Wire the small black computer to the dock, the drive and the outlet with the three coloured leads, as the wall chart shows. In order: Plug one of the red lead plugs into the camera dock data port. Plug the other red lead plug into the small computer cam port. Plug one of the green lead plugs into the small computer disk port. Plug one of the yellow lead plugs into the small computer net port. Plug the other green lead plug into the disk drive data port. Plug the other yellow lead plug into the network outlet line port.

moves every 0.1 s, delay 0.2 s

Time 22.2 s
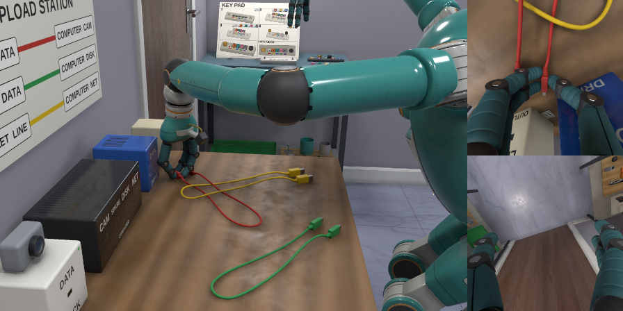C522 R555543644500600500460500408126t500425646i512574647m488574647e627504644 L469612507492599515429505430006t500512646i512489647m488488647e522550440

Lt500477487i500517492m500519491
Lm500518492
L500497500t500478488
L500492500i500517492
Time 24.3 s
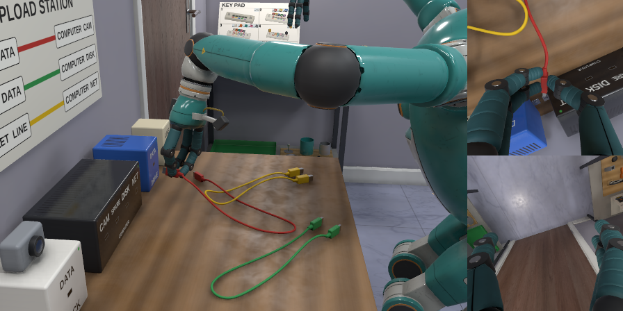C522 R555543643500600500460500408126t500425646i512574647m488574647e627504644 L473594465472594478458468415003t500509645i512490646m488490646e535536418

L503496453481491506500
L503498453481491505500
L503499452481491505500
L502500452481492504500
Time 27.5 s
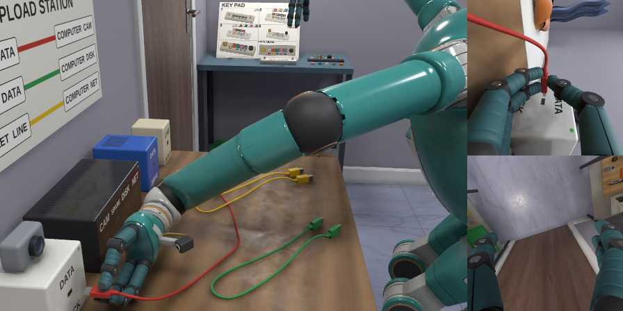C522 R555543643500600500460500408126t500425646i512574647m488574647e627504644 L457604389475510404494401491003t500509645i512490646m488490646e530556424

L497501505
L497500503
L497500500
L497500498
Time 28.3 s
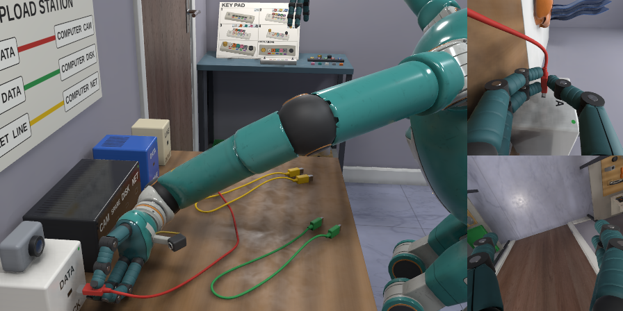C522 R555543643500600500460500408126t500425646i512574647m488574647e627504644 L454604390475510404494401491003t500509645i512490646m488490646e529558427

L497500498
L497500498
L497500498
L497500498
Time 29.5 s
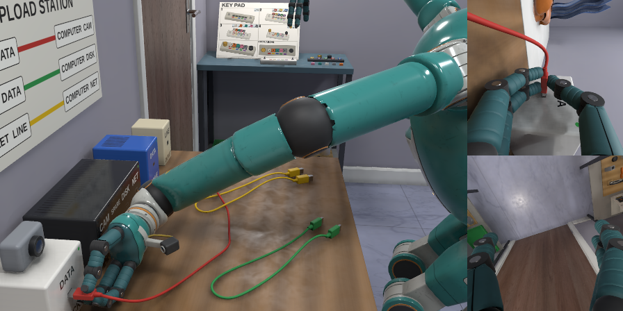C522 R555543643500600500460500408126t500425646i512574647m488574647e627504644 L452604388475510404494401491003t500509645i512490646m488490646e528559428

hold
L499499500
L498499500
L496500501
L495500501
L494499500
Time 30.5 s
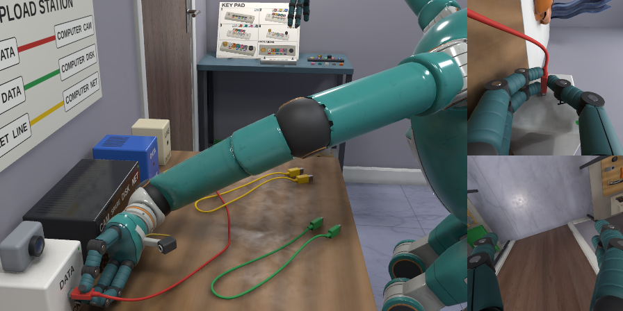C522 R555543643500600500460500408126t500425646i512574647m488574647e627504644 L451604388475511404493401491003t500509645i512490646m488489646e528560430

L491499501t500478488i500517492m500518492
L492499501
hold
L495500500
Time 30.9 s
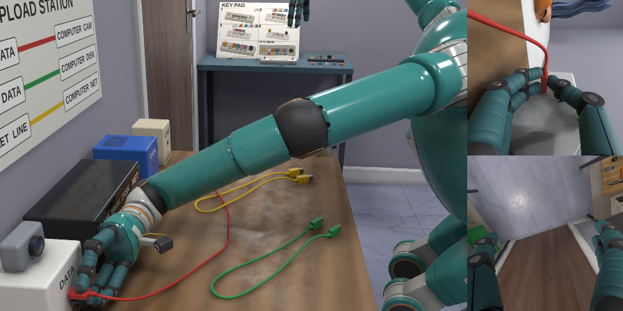C522 R555543643500600500460500408126t500425646i512574647m488574647e627504644 L450604388476511404493401491003t500509645i512489646m488489646e527561431

L497500500
L500499500
L502499499
L503500499
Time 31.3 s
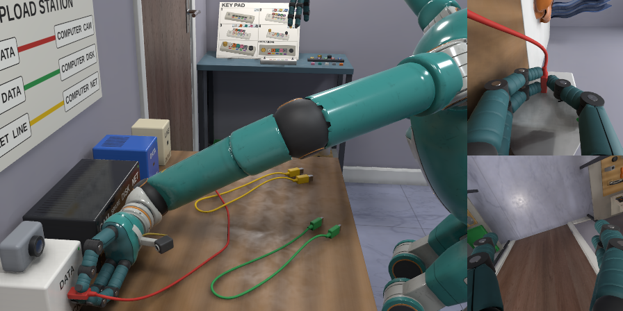C522 R555543643500600500460500408126t500425646i512574647m488574647e627504644 L450604389475511404493401490003t500509645i512489646m488489646e528560430

hold
hold
L501499500
L500499500t500483492i500513495m500514494
Lt500494497i500505498m500505498
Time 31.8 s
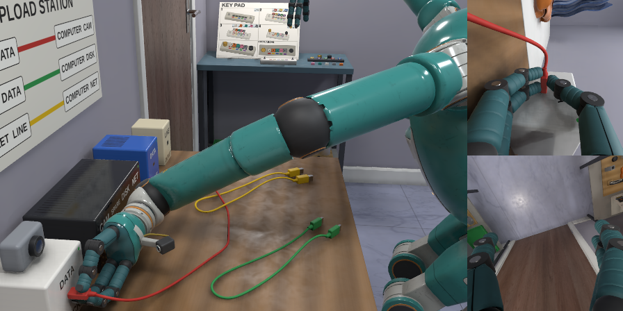C522 R555543644500600500460500408126t500425646i512574647m488574647e627504644 L450604388474511404494401490003t500509645i512489646m488489646e528560429

Lt500501500i500499500m500499500
Lt500502500i500498500m500498500
Lt500503500i500497500m500497500
L500500499t500504500i500496500m500496500
Lt500506500i500494500m500495500
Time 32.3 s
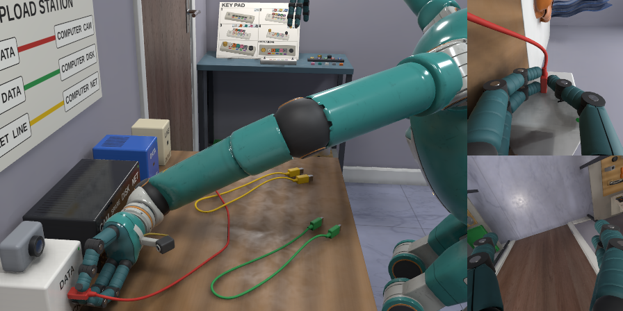C522 R555543644500600500460500408126t500425646i512574647m488574647e627504644 L450604388475511404494401490007t500511645i512487647m488487647e528560429

Lt500505500i500496500m500497500
Lt500504500i500499500
hold
L501500502
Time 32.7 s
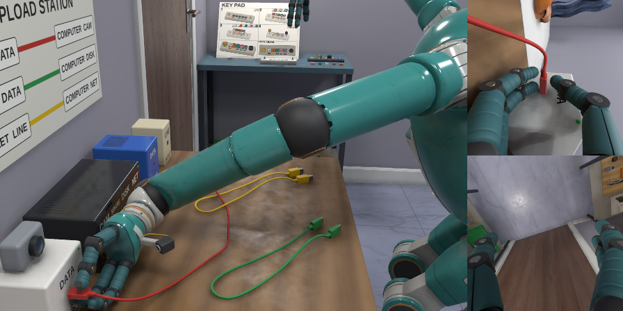C522 R555543643500600500460500408126t500425646i512574647m488574647e627504644 L450604388475511404494401490017t500517645i512482647m488483647e528560429

L505497510
L510491519
L516480520505500500500
L521471516512499499500i500499500
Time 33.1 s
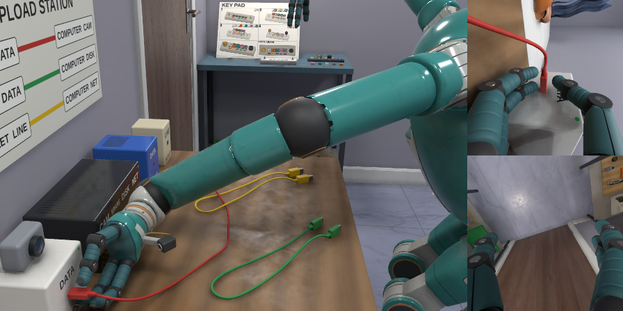C522 R555543643500600500460500408126t500425646i512574647m488574647e627504644 L452603391474511404494401490018t500518645i512483646m488483647e528558428

L521468512523499498500
L518472513533499497500
L514477521536502496500
L512484529535506496500t500501500
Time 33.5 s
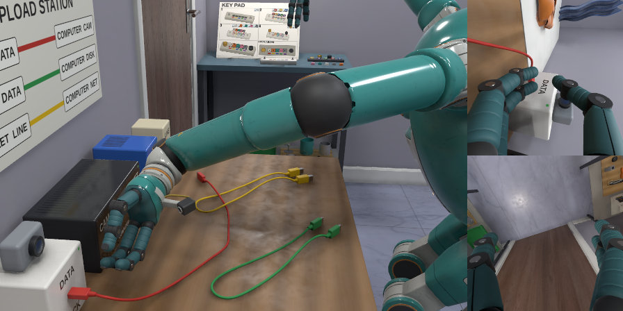C522 R555543643500600500460500408126t500425646i512574647m488574647e627504644 L460592398475535410492406466019t500518645i512482646m488483647e537541415

L510488536533508495500
L509491540531508494500
L507495543528509494500m500499500
L507497546526509494500
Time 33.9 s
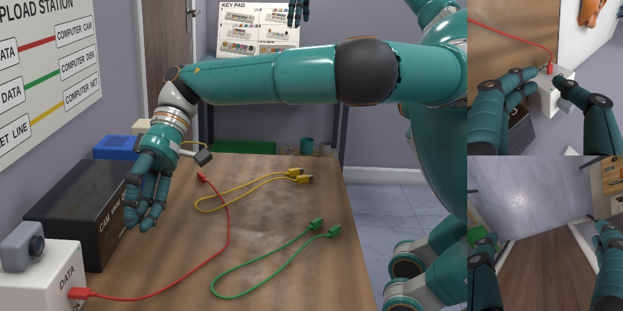C522 R555543643500600500460500408126t500425646i512574647m488574647e627504644 L465586413472576441480435426020t500519645i512482646m488483647e546531408

L506498549523509493500
L506499550521510493500
L505501552519510493500e494498506
L505502554517510493500e490500509
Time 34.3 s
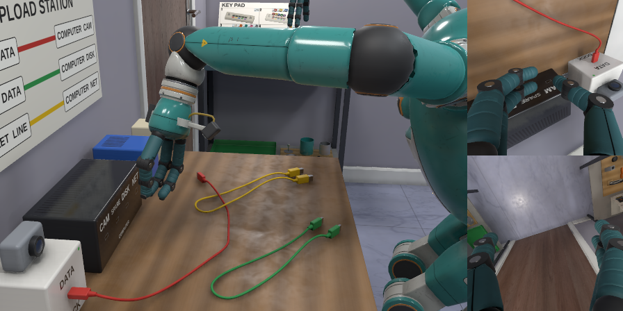C522 R555543643500600500460500408126t500425646i512574647m488574647e627504644 L469585435475594476464468412020t500519645i512482646m488482647e546529408

L504503555515510494500e485506512
L504505555513510494500
L504505555511510494500
L505505556509511494500
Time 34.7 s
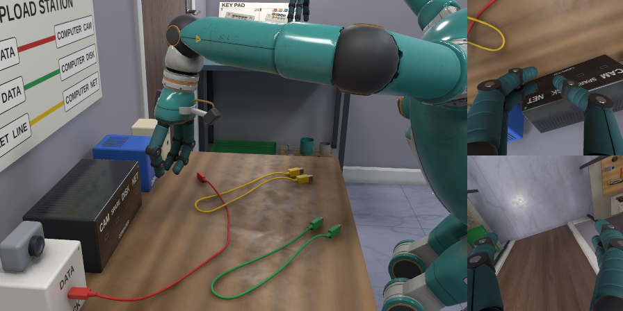C522 R555543644500600500460500408126t500425646i512574647m488574647e627504644 L471586459483598503449494414020t500519645i512482646m488482647e540531413

L505506557505513496500
L505507558502514499500
L505509557501514500500e478509531
L505510554500514500500e480509533
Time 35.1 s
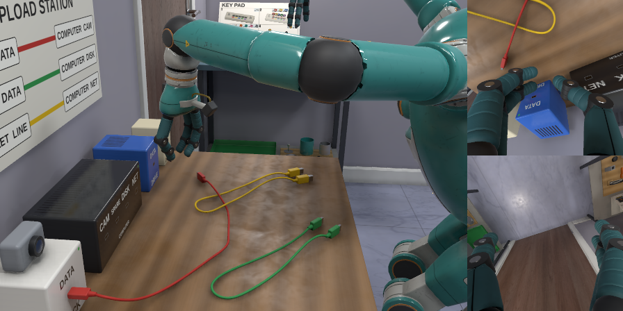C522 R555543643500600500460500408126t500425646i512574647m488574647e627504644 L474588484492598515434506425020t500519645i512482646m488482647e531537424

L504513546500513500500e483509531
L503515538500512500500
L502516527501508501500
L502517516501505501500
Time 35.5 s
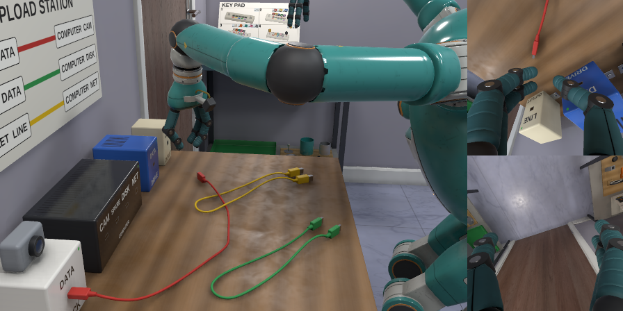C522 R555543644500600500460500408126t500425646i512574647m488574647e627504644 L476593507496598517420507441020t500519645i512482646m488482647e523541438

L501511507
hold
L500500500500500500500
hold
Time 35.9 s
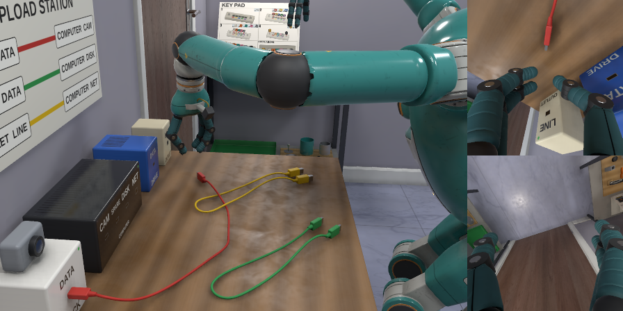C522 R555543643500600500460500408126t500425646i512574647m488574647e627504644 L477599513496598518416506446020t500519645i512482646m488482647e522543441

L501499499
L505498493500501500500
L510496486500503500500
L514497481500504500500
L515499481500504499500
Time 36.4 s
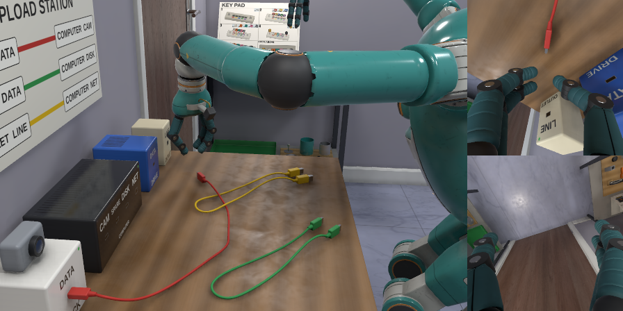C522 R555543644500600500460500408126t500425646i512574647m488574647e627504644 L479598510496598518415506448020t500519645i512482646m488482647e523543437

L512503484500504499500
L508504489500504500500
L504503494
hold
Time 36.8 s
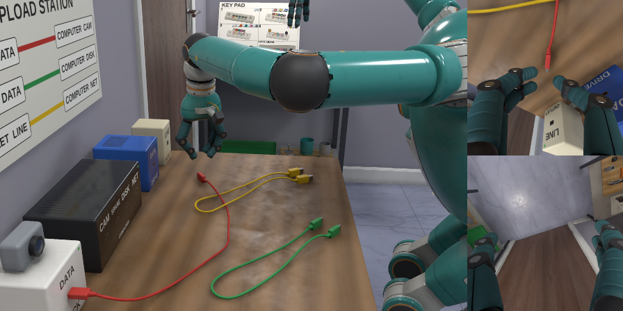C522 R555543643500600500460500408126t500425646i512574647m488574647e627504644 L484599503497598518412506453020t500519645i512482646m488482647e527541430

hold
hold
L500508500
L500517500
L500520500
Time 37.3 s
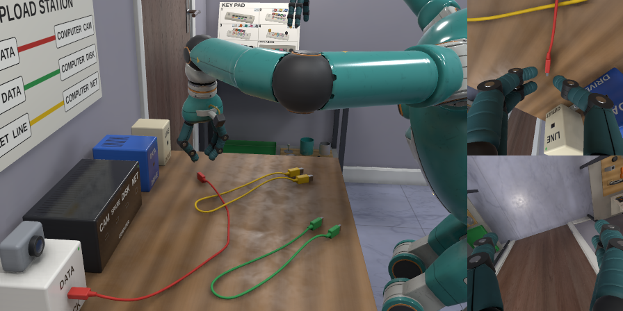C522 R555543644500600500460500408126t500425646i512574647m488574647e627504644 L485599502498598518412506454020t500519645i512482646m488482647e527542429

L500518500
L500515500
L500512500
L500506500
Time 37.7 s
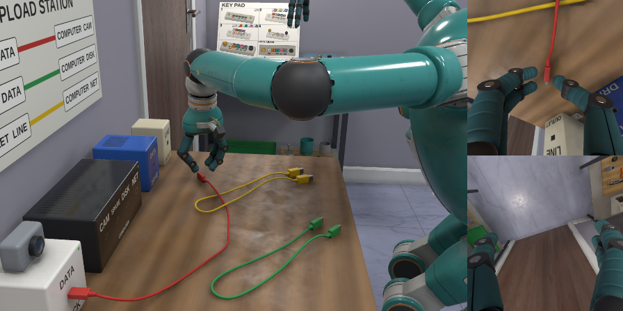C522 R555543643500600500460500408126t500425646i512574647m488574647e627504644 L485607502498598518412506454020t500519645i512482646m488482647e527545429

L500502500
hold
hold
hold
L499501500500501500500
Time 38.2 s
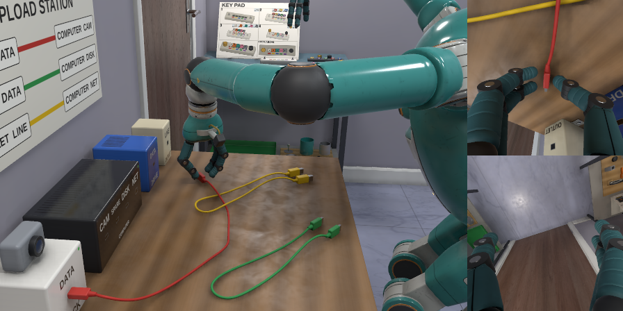C522 R555543643500600500460500408126t500425646i512574647m488574647e627504644 L485610502498598518412506453020t500519645i512482646m488482647e527546429

L499502501
L500503501
L500503500
L500503500e500498500
L500504500e500498500
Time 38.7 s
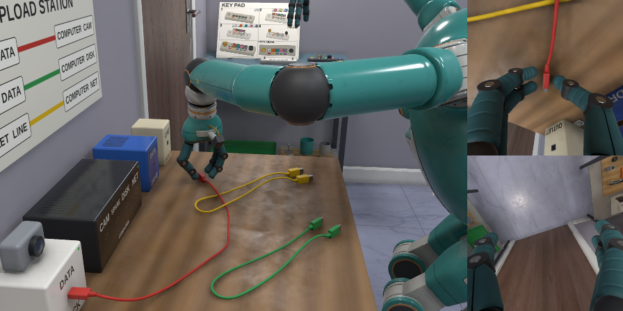C522 R555543644500600500460500408126t500425646i512574647m488574647e627504644 L484611503498598518411506454020t500519645i512482646m488482647e527546430

L500503500
L500503500
L500503500
L500500500
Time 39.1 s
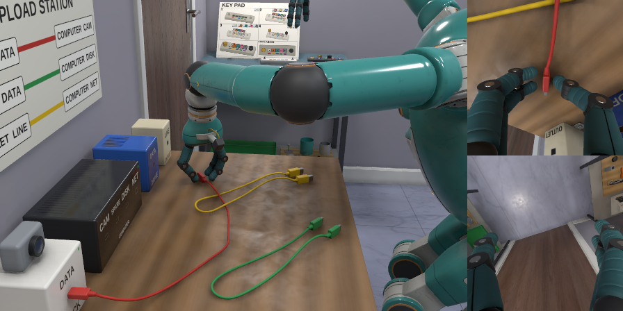C522 R555543643500600500460500408126t500425646i512574647m488574647e627504644 L484612503498598518411506454020t500519645i512482646m488482647e527546430

Lt500501501
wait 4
L500501500
L500501500500499500500t500496500i500504500m500505499
Lt500495500i500505500m500506500
Lt500495500
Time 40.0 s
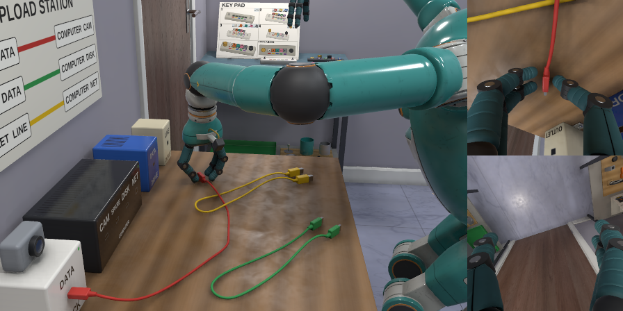C522 R555543643500600500460500408126t500425646i512574647m488574647e627504644 L484612503498598518411506454020t500519646i512482646m488482647e527546430

L501501500t500495500i500505500m500505500
Lt500495500i500505500m500506500
Lt500495500i500505500m500506500
Lt500499500i500505500m500503500
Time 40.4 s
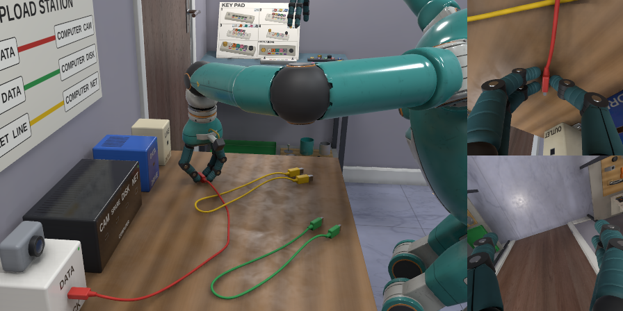C522 R555543643500600500460500408126t500425646i512574647m488574647e627504644 L484612502497598518412506453009t500513646i512487647m488488647e527546430

Lt500495498i500503499m500504498
Lt500486493i500509495m500510494
Lt500478488i500515492m500516492
Lt500477487i500517491m500517491
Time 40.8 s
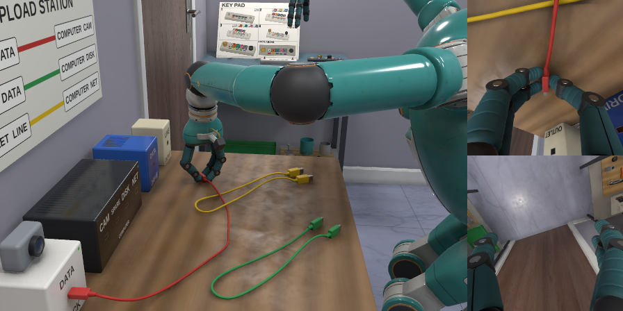C522 R555543644500600500460500408126t500425646i512574647m488574647e627504644 L485612503498598518412506453006t500512646i512489647m488490647e527546430

L500497500t500478488i500517492m500517492
L500492500
L499486500
L499483500
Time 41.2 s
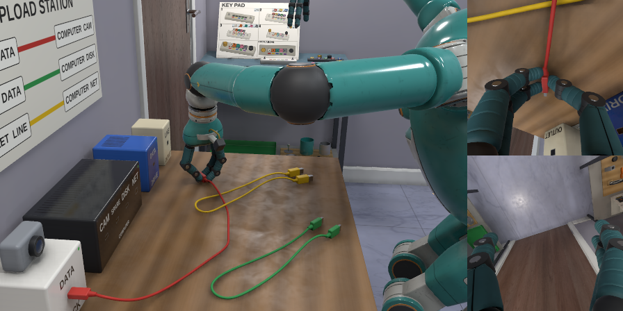C522 R555543643500600500460500408126t500425646i512574647m488574647e627504644 L485611502498598518412506453003t500510645i512490646m488491646e527546429

L500488500
L500496500
hold
hold
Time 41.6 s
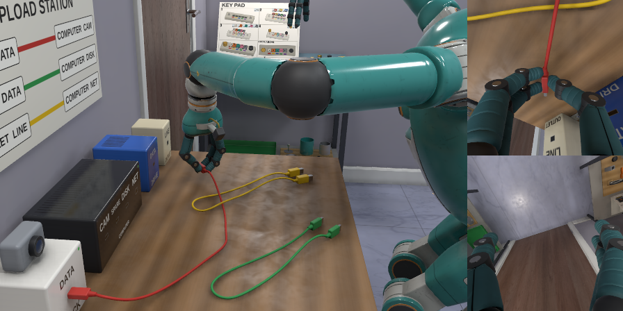C522 R555543644500600500460500408126t500425646i512574647m488574647e627504644 L485606502498598518412506453003t500510645i512490646m488491646e527544429

L498491490500497500500
L495482479499493500500
L494479470497487504500
L493481464493482508500
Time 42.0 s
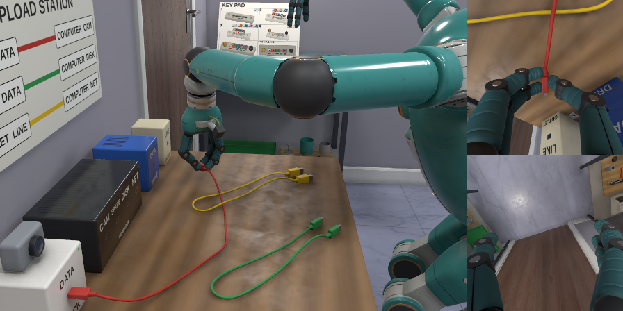C522 R555543644500600500460500408126t500425646i512574647m488574647e627504644 L483602498497598517414506449003t500510645i512490646m488491646e529542427

L494483462489480511500
L494487464485480513500
L494491464482480514500
L494493463480481513500
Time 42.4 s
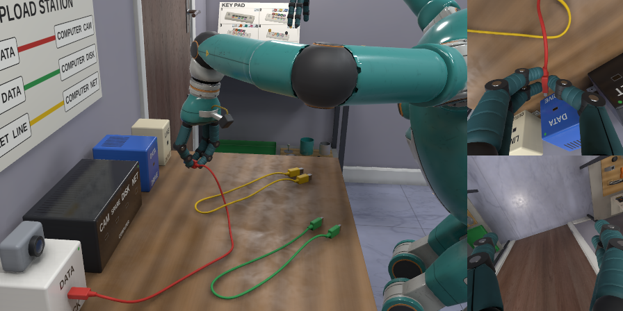C522 R555543643500600500460500408126t500425646i512574647m488574647e627504644 L480595481479598498433484428003t500510645i512490646m488491646e534536420

L494495462479482512500e497497505
L493497462478483511500
L493497461477485509500
L493499460476486507500
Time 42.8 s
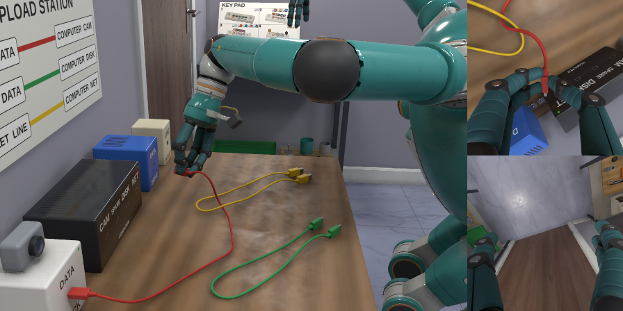C522 R555543644500600500460500408126t500425646i512574647m488574647e627504644 L477592464466586461461450423003t500510645i512490646m488491646e533535421

L492501460475486507500
L491502462474487506500
L490505463473489504500e489511516
L490508464473491503500e488505520
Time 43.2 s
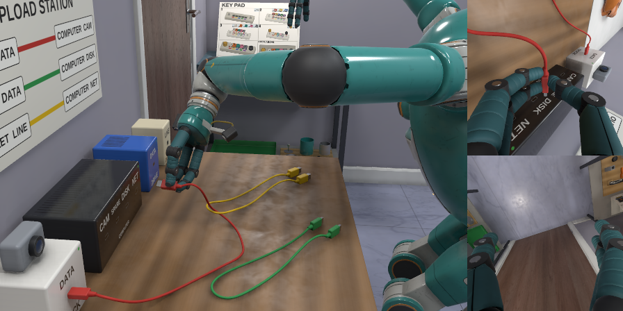C522 R555543643500600500460500408126t500425646i512574647m488574647e627504644 L473592445471561427482421441003t500510645i512490646m488491646e529540426

L489509467473495503500e488504522
L488512469473499502500e490512519
L487516474478501501500e492518516
L486520480484501501500
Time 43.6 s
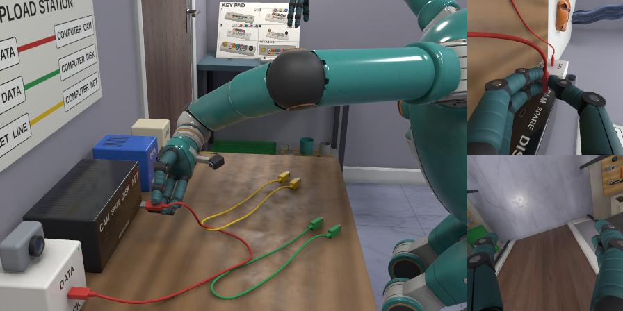C522 R555543644500600500460500408126t500425646i512574647m488574647e627504644 L468595430476525406490403477003t500510645i512490646m488491646e524543435

L487519488491501501500
L490518494
L494510498
L498504500
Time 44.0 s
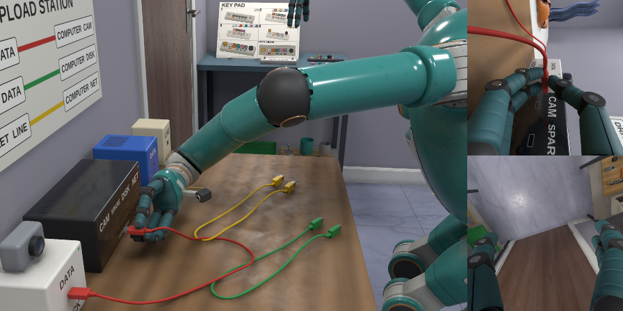C522 R555543643500600500460500408126t500425646i512574647m488574647e627504644 L462603423475509404492401493003t500510645i512490646m488491646e522552441

hold
hold
hold
L499500501
L496500502
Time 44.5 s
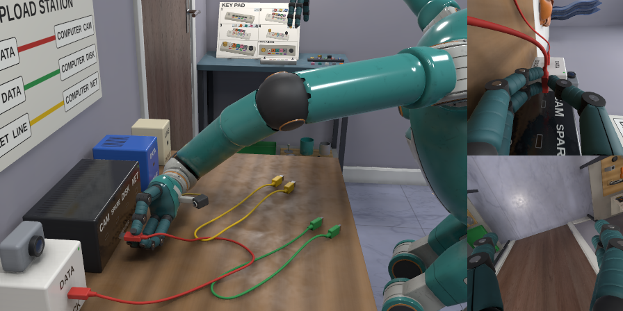C522 R555543643500600500460500408126t500425646i512574647m488574647e627504644 L462604423475510404491401492003t500510645i512490646m488491646e522552441

L495501503
L495501503
L495501502
L495501502
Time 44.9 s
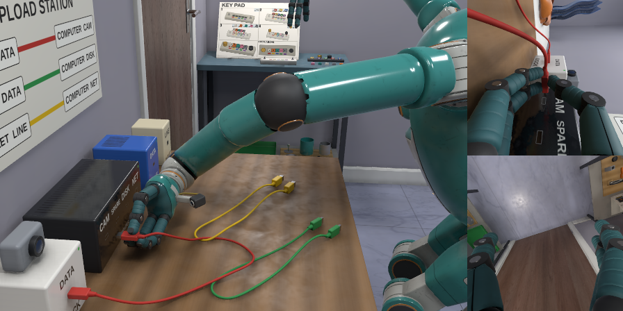C522 R555543644500600500460500408126t500425646i512574647m488574647e627504644 L460604424475510404491401492003t500510645i512490646m488491646e521553443

L495502502
L495502502
L496501501
L497500499
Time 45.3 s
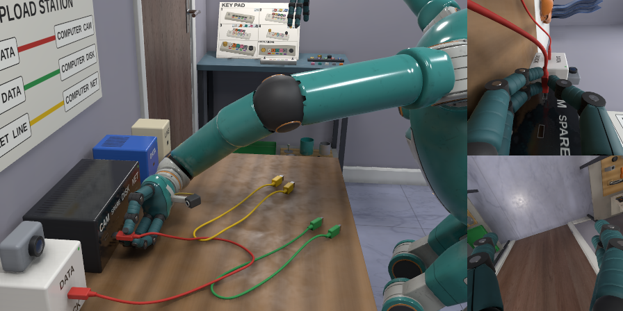C522 R555543643500600500460500408126t500425646i512574647m488574647e627504644 L458604425475510404492401492003t500510645i512490646m488491646e521555445

L497500498
L497500498
L497500498
L497500498
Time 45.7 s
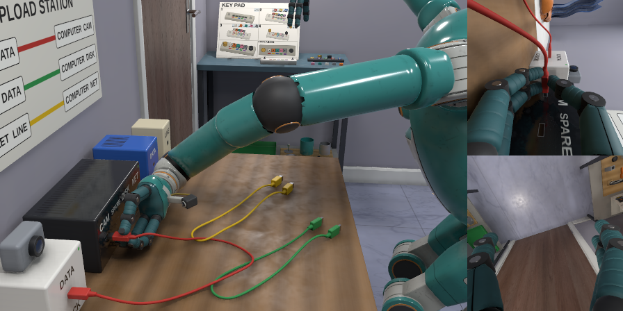C522 R555543643500600500460500408126t500425646i512574647m488574647e627504644 L456605425475510404491401492003t500510645i512490646m488491646e521555446

L497500497
L497500497
L501500501
hold
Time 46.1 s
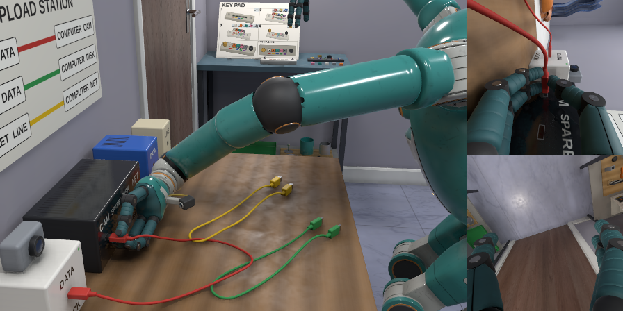C522 R555543644500600500460500408126t500425646i512574647m488574647e627504644 L456605424475510404491401492003t500510645i512490646m488491646e521555446

L500500500
hold
hold
hold
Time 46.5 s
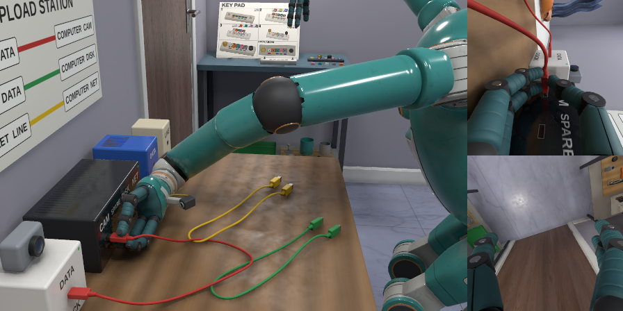C522 R555543643500600500460500408126t500425646i512574647m488574647e627504644 L456605424475510404491401492003t500510645i512490646m488491646e521555446

L499500500
L498500500
L496500500
L495500501
L495500501
L494500500500501500500
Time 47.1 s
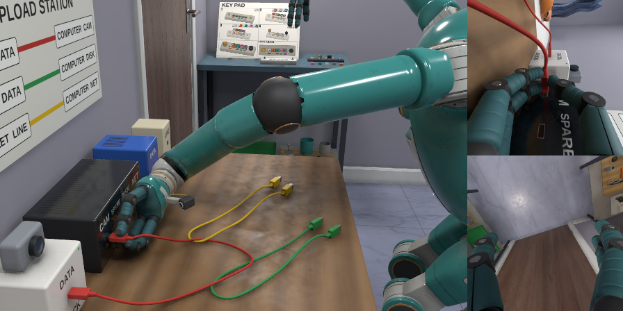C522 R555543643500600500460500408126t500425646i512574647m488574647e627504644 L455605424475510404491401492003t500510645i512490646m488491646e520556446

L493500501
L493500501
L492500501
L491500501
